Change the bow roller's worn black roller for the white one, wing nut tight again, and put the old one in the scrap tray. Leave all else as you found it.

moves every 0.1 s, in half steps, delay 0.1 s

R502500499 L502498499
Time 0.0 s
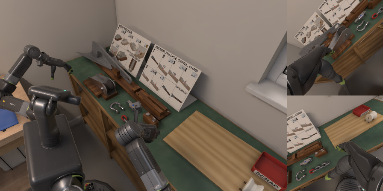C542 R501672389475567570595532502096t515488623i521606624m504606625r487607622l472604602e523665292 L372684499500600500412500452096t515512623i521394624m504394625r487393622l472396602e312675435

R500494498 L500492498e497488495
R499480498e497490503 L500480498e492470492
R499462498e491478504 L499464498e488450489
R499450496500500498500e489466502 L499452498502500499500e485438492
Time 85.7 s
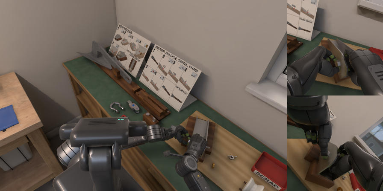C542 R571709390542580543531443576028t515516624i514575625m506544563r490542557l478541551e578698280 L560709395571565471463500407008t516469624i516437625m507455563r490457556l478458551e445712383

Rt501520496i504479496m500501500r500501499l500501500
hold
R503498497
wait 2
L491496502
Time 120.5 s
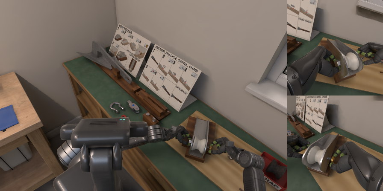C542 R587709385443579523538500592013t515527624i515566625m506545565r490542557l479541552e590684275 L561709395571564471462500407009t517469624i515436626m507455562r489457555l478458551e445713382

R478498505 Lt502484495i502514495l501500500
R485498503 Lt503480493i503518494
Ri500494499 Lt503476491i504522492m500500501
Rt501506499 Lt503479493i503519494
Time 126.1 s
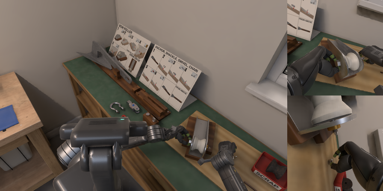C542 R612721381558581505511485598010t515529624i516565625m507543574r490540566l479539559e592679277 L561710395571564471463500407009t516470624i518437626m507454563r489457555l478458550e445713382

R500512498
Rr501500500l500501500 Lt502469487i502528488
hold
Rt500502500i500496500
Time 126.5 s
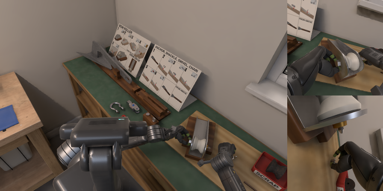C542 R613724381558581506511485598012t515528624i516566626m507543574r490540566l478539560e592681277 L561709395571564471463500407009t515469624i515437625m507454563r489457555l478458550e445713382

Rt500505500i500494500l501500500 Lt503476491i504521492m500500499
R498498500t500505500i500493500 Lt502485495i502513496
Rt500505500i501493500 Lt502486496i502512497
Rt500505500i501493500
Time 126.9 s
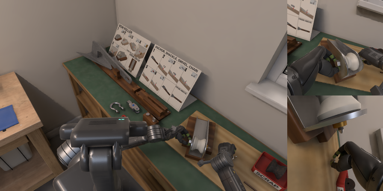C542 R613724381558581506511485598003t515533624i516559626m507543574r490540566l479539560e592681277 L561709395571564471462500407010t515470624i515436626m507454562r489457555l478458550e445713382

Rt500504500i501493500 Lt502485496i502513496
Rt500505500i501494499
Rt499505500i500496499
Rt500501499i500497499
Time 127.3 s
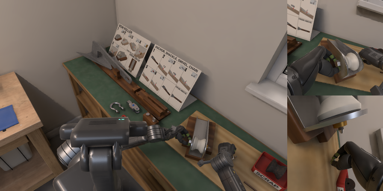C542 R613724381558581506511485598000t515537625i517553626m507543574r490540566l479539560e592681277 L561709395571564471462500407010t515470624i515437626m507454562r489457555l478458550e445713382

Rt501505498i501493498m500500499r500500499l500500499
Rt501509496i502488496m500500497r500500497l500500497
Rt501511496i502488495
Rt501512496m500500497r500500497l501500497
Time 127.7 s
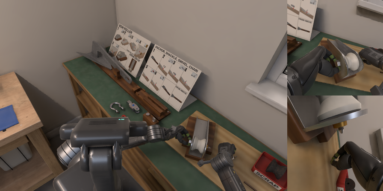C542 R613724381558581506511485598000t515537624i517551625m507543572r491540564l479539557e592681277 L561709395571564471462500407010t516470624i515437626m507454562r489457555l478458550e445713382

Ri502489496m500500497r500500497l501501498
Rm500500497l501501498
Rt501511497m500500497r500500497l500500498
hold
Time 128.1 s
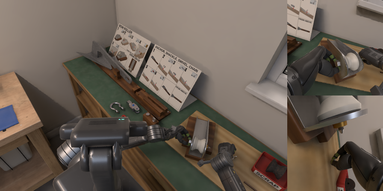C542 R612724381558581506511485598000t515538624i517552626m507543568r491540561l479540555e592681277 L561709395571564471462500407010t516470624i515436626m507454562r489457555l478458550e445713382

Rm500500497r499500497l500500498
hold
Rm500500497r500501498l500501498
R499486498
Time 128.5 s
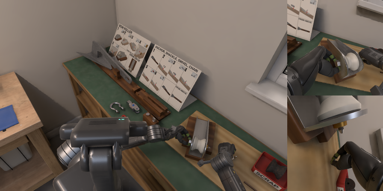C542 R612724381558581506511485598000t515538624i517552626m507543565r490540558l479540553e592681277 L561709395571564471462500407010t516470624i515436626m507454562r489457555l478458550e445713382

R497466497 Lt501484495m500500501
R494454499503500505500m500501499r499501499l500501499e513476497
R490458498505502514500
R490468498508502525500
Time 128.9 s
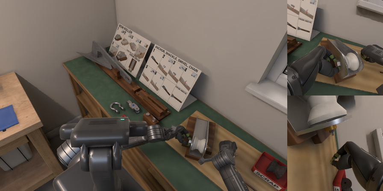C542 R611717381555583507512484598000t515538624i517552626m507544563r490541557l478541551e594677276 L561709395571564471462500407010t515470624i515436626m507454563r489457555l478458550e445713382

R493478496510502533500t502511496m500501499r500502499
R495484495513502538500
R493486494513502538500
R493486496513500538500
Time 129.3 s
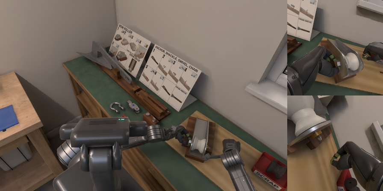C542 R610714381536593513517480596000t515538624i517552626m507545563r490543556l478542551e595676273 L561709395571564471462500407010t515470624i515436626m507454563r489457555l478458550e445713382

R493486496513500538500
R491488496511502538500
R491488496511502538500
R491488496513502538500
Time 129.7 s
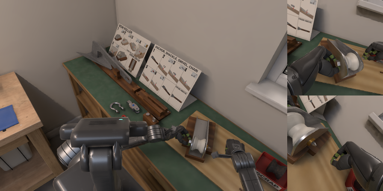C542 R607712381507597522525477594000t515538624i517552626m507545562r490543556l478542551e596676269 L561709395571564471462500407010t515470624i515436626m507454563r489457555l478458550e445713382

R491488494513502538500
R489488493513502538500
R489490495513502538500
R491490496513502538500
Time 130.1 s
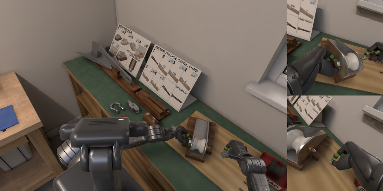C542 R604710380481593531533476591000t515538624i517552626m507545562r490543556l478542551e595677265 L561709395571564471462500407010t515470624i515436626m507454563r489457555l478458550e445713382

R491490496513502538500
R491492496511502538500
R488492497511502538500e494514492
R486492497513500538500
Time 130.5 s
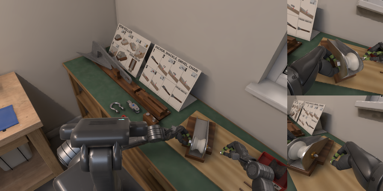C542 R601708380458581540540478589000t515538624i517552626m507545562r490543556l478542551e594680264 L561709395571564471462500407010t515470624i515436626m507454563r489457555l478458550e445713382

R489492495513502538500
R489494495513502538500
R488494497513502538500
R486494499512500536500
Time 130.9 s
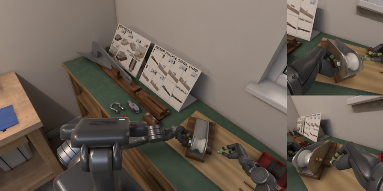C542 R599706379438563547547481586000t515538624i517552626m507545562r490543556l478542551e591686263 L561709395571564471462500407010t515470624i515436626m507454563r489457555l478458550e445713382

R486494499511500531500
R479494503509502523500
R468496506
R467494508501500504500
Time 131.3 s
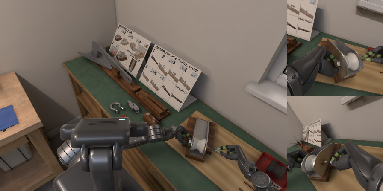C542 R594705380429549551551484585000t515538624i517552626m507545562r490543556l478542551e588691263 L561709395571564471462500407010t515470624i515436626m507454563r489457555l478458550e445713382

R480498505
hold
hold
hold
R491498504
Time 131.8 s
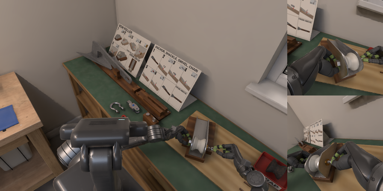C542 R592705381429548551551485585000t515538624i517552626m507545562r490543556l478542551e587691263 L561709395571564471462500407010t515470624i515436626m507454563r489457555l478458550e445713382

R484498508
R477498511
R480496507500500498500
R485498504 Lt500485495i502514496
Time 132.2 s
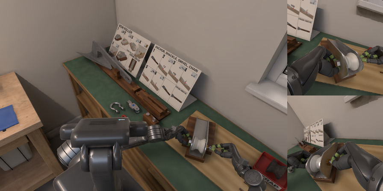C542 R589705383429548551551485585000t516538624i517552626m507545562r490543556l478542551e587691264 L561709395571564471462500407010t515470624i515436626m507454563r489457555l478458550e445713382

hold
hold
R495500503491500504500 Lt501483495i503516495
R497500505484500506500 Lt501485496i502514496
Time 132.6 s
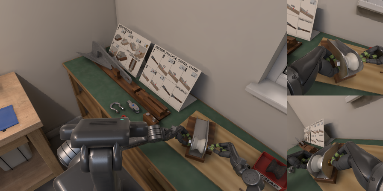C542 R589705383429549551551485585000t515538624i517552626m507545562r490543556l478542551e588691264 L561709395571564471462500407010t515470624i515436626m507454563r489457555l478458550e445713382

R496498507475498510500e524464518 Lt501483495i503516495
R496498509470498511500 Lt501480494i503519494
R498498510466500512500 Lt502477492i504522492
R498500510466500512500 Lt502474490i504525490
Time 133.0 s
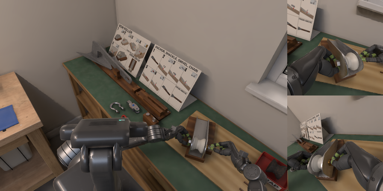C542 R589705384425551542551504586000t515538624i517552626m507545562r490543556l478542551e592683268 L561709395571564471462500407009t515470624i515436626m507454563r489457555l478458550e445713382

R500500510466500512500 Lt503472489i505527489
R498500510468500513500 Lt503469487i506530487
R498500510466500512500
R498502510466500512500
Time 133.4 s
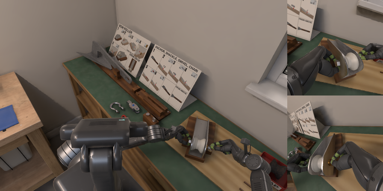C542 R589705385420552530550528582000t515538624i517551626m507545562r490543556l478542551e594677276 L561709395571564471462500407009t515469624i515437625m507454563r489457555l478458550e445713382

R498502510466500512500
R498502508468500513500
R498502508473498510500 Lt503470488i505529488
R499500506477498509500
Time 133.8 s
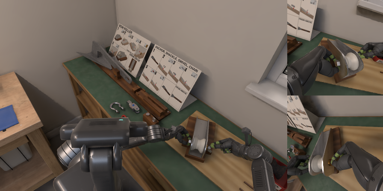C542 R590705386416550519546550573000t515538624i517551626m507545562r490543556l478542551e594671285 L561709395571564471462500407009t515469624i515437625m507454563r489457555l478458550e445713382

R502500500486500505500
R505500497 Lt503471488i504527488
R508498494
R510498494 Lt502472488i504526489
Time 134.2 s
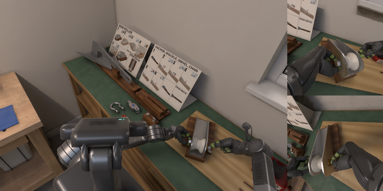C542 R590706386414549515544557570000t516538624i517551626m507545562r490543556l478542551e593670288 L561709395571564471462500407009t515469624i515437625m507454563r489457555l478458550e445713382

R510498494 Lt502479492i504519493
R507496496 Lt501482494i502516495
Lt499479493i500519493
Lt500476491i502522491
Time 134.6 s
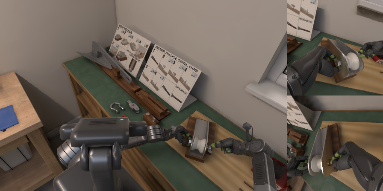C542 R591706386414549514544557570000t516537624i517551626m507545562r490543556l478542551e593670288 L561709395571564471462500407009t516470624i516436626m507454563r489457555l478458550e446713382

Lt502473490i504525490
Lt503470488i505528489
R500496498 Lt503469487i505529488
R494496501t502510497i501492497
Rt501504499i501497499
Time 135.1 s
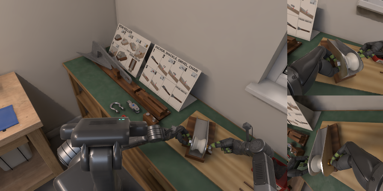C542 R590706386414549515544557569000t515537624i517551626m507545562r490543556l478542551e593670288 L561709395571564471462500407009t516470624i517437626m507454563r489457555l478458550e445713382

R496498499t500499500i500501500 Lt502470488i503528488
Rt500498500i500501500
Rt501498500i500501500 Lt502472489i503526489
Rt501498500i500502500
Rt500495500i499506500m500500501r500499501l500500501 Lt502475490i504523491
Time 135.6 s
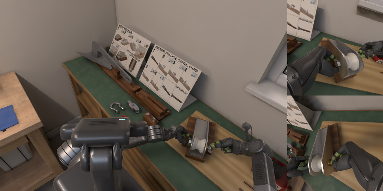C542 R590706386414549515544557569000t516535624i517554626m507545562r490543556l478542551e593670288 L561709395571564471462500407009t515470624i515437626m507454563r489457555l478458550e445713382

Rt500490500i498515500m500500502r500498504l500499504 Lt502483494i503515495m500500499
Rt499491500i498513500m500498507r500499503l500499503 Lt501487496i502511497
Rt500495500i499508500m500497506r500499506l501498505
Rm500499507r500499505l500500503 Lt501486496i502512496
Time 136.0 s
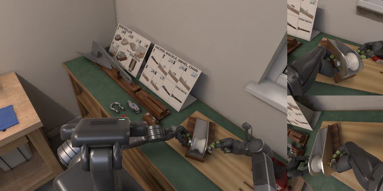C542 R590706386414549515544557569013t515527624i515565626m507545565r490541559l478541554e593670288 L561709395571564471462500407010t515470624i515436626m507454562r489457555l478458550e445713382

Rr500500504l500500503 Lt501485496i502513496m500500501
R500498498m499501504r500500502l500500502 Li502514496
R514494493r500500502
R526488486m500500502
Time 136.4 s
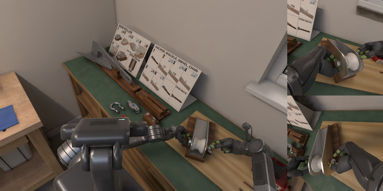C542 R590706386414549515544557569015t515526624i515567626m506543573r490541564l478540558e593670288 L561709395571564471462500407010t515470624i515436626m507454563r489457555l478458550e445713382

R527488482509506498500l501500501e511496474
R519492482519512496500r500500501e513510448
R511496480526516496500l500499501e511526431
R509498480530520497500l500499501
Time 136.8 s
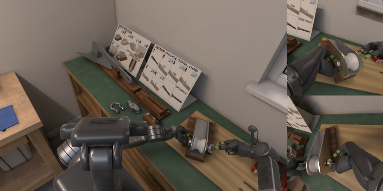C542 R596704383416549523549550571015t515526624i515568626m507543574r490541566l479540559e595672279 L561709395571564471462500407010t515470624i515436626m507454563r489457555l478458550e445713382

R509498480532520495500
R509496480532520495500
R505496481528518496500
R504498484523516497500
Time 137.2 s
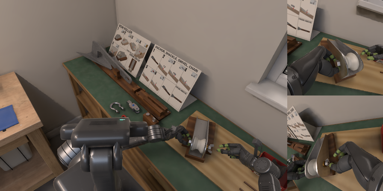C542 R598704380422545545560532573015t515526624i515568626m507543574r490541566l479539560e595678265 L561709395571564471462500407010t515470624i515436626m507454563r489457555l478458550e445713382

R502498492515510499500
hold
hold
hold
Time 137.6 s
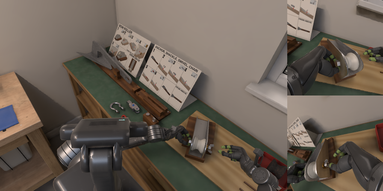C542 R599704379426541553565526572015t515526624i515568626m507543574r490541566l479539560e594681261 L561709395571564471462500407010t515470624i515436626m507454563r489457555l478458550e445713382

hold
hold
R496498499
hold
hold
R498498500
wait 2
Rt503502500i500502500m500500501
Rt525514498i500522500m499499511r500499504
Rt545532486i501546493m497525543r499504528l500499511
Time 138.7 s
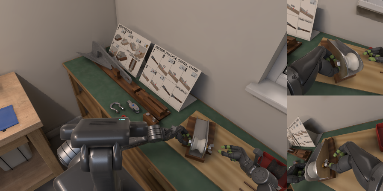C542 R598704379425541553565526572014t522529625i515573626m506543577r490540567l479539560e594681261 L561709395571564471462500407010t515470624i515436626m507454563r489457555l478458550e445713382

Rt547550470i505561480m495576547r495542553l493519539
R498498500t524558458i510550475m499607513r492595533l482561539
Rt496551460m501585484r492598501l478581512
R498498500t487529477i507511491m502540477r498563478l487564487
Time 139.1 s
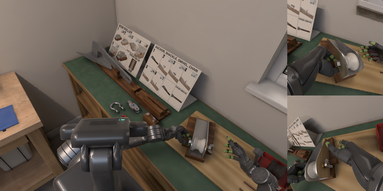C542 R598704379425541553565526572033t569592582i524637604m504642612r482623614l462593604e594681261 L561709395571564471462500407010t515470624i515436626m507454563r489457555l478458550e445713382

Rt489511493i502503498m501505496r501513491l498520490
Rt497495505i495482515m499484512r502493506l501503498
Rt495481512i491450527m499430519r502456520l502485510
Rt486467513i492422523m501401486r505416500l510445508
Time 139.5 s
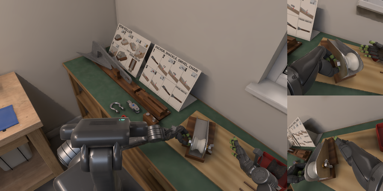C542 R598704379425541553565526572012t557596581i520621617m503626620r484626612l460614593e594681261 L561709395571564471462500407010t515470624i515436626m507454563r489457555l478458550e445713382

Rt473457504i496432509m503417458r506414464l516425482
Rt471462496r505446447l514441462
Rt480474494m501492479l510477464
Rt489488495i500495499m500498493
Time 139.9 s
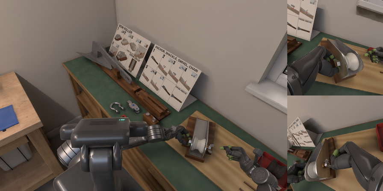C542 R598704379425541553565526572000t527551584i516554626m506543579r490540570l477538567e594681261 L561709395571564471462500407010t515470624i515436626m507454563r489457555l478458550e445713382

Rt496496498m500500495r500500496l501499494
R495506503t497496498i501496499l500500496
R491526512500498500500i501495499l500501497
R484542523l500501498
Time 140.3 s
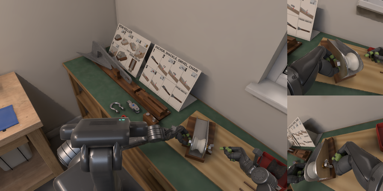C542 R598705380425541553565526572000t522545581i517550625m506543575r490540567l478538561e594681262 L561709395571564471462500407010t515470624i515436626m507454563r489457555l478458550e445713382

R479546528500498500500
R473538526
R466522521
R470504513500500498500
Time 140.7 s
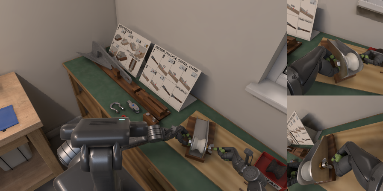C542 R593714386424541551564526573000t521544580i518546624m506543575r490540566l478539560e590686268 L561709395571564471462500407010t515470624i515436626m507454563r489457555l478458550e445713382

R480498505
hold
hold
hold
hold
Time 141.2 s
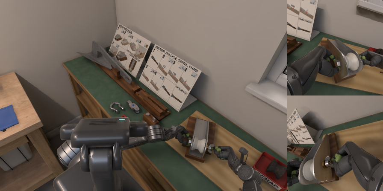C542 R591714386425541551564526573000t521544580i518546624m506543575r490540566l478539560e590686268 L561709395571564471462500407010t515470624i515436626m507454563r489457555l478458550e445713382

hold
R500496498
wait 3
R494506484
R487512470
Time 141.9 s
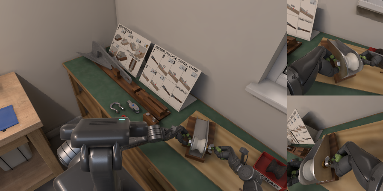C542 R591714386425541551564526573000t521544580i518546624m506543575r490540566l478539560e590686267 L561709395571564471462500407010t515470624i515436626m507454563r489457555l478458550e445713382

R483502461e504496458
R483484461e510486457
R487468470
R490460481
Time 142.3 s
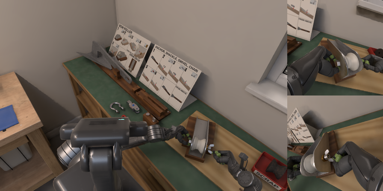C542 R588714379425541552564526572000t521544580i517548625m506543575r490540566l478539560e592685258 L561709395571564471462500407010t515470624i515436626m507454563r489457555l478458550e445713382

R496452499
R501454513
R507464529
R511478538i499502501 Lt501483495
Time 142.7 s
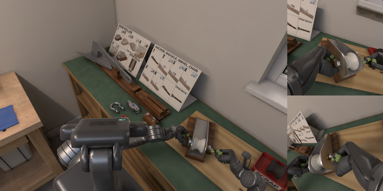C542 R588706379425541551564526573000t521544580i518546624m506543575r490540566l478539560e593681260 L561709395571564471462500407010t515470624i515436626m507454563r489457555l478458550e445713382

R512496542 Li502515495
R513512540i499503501 Lt502481494i503518494
R509530529 Lt501484495i502515495
R506538518 Lt501485496i502513496
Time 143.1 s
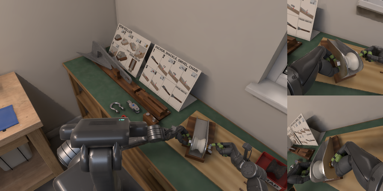C542 R591706387424541551563526573000t521544580i518546624m506543575r490540566l478539560e592683269 L561709395571564471462500407009t515470624i515436626m507454563r489457555l478458550e445713382

R500544502i499504501
R493542486i499504501
R486532472 Li502514496
R485518461i499504501
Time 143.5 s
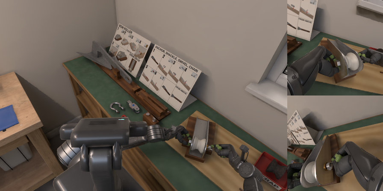C542 R591714387425541551564526573000t521544580i517547624m506543575r490540566l478539560e590687268 L561709395571564471462500407010t515470624i515436626m507454563r489457555l478458550e445713382

R482500456i499505501e507496454
R483484459e511486455
R487468470i499504501
R488458481
